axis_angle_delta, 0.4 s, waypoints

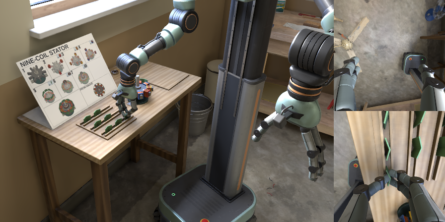R 366 -210 41, 1 -7 -100, 28 -96 7, 0, tips 0 -7 145, 12 6 146, -12 6 147. L 464 548 375, 0 0 -100, 0 -100 0, 126, tips 0 75 145, 12 -74 147, -12 -74 147. Base. Camera 1031 795 835, -56 -63 -54, -76 65 4

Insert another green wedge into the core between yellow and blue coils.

right position: -0.2 -0.4 2.4; thumb: 0.0 1.3 -0.7; index: 0.0 -1.1 -0.4; middle: 0.0 -1.0 -0.5
left position: 0.0 0.0 0.0; rotation: 0.69 -0.72 -0.01 0.1
base: 0.0 0.0 0.0
